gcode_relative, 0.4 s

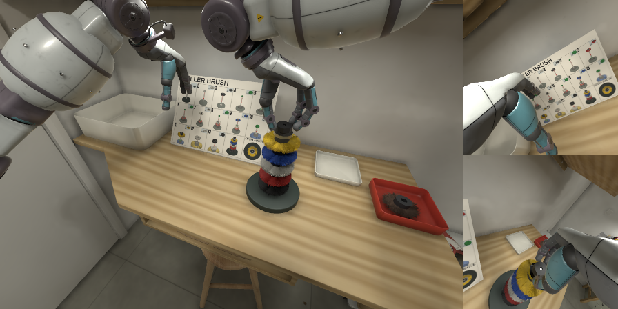R 702 1 1036, 3 -8 -100, 31 -95 8, 35, tips 20 29 153, 34 83 154, 8 86 155. L 791 340 1038, 0 0 -100, -100 0 0, 119, tips 22 14 152, 30 -130 154, 6 -130 154. Camera 259 22 1256, 77 20 -60, 25 -97 0

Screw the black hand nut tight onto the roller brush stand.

T1 G91 G1 X-27.8 Y-23.1 Z22.0 A0.0 B0.0 C10.7 S66.6
T1 M100 (thumb) 1.1 -13.0 0.1
T1 M100 (index) -0.7 14.9 0.1
T1 M100 (middle) 1.2 13.4 -0.7
T2 G91 G1 X0.1 Y-0.1 Z0.0
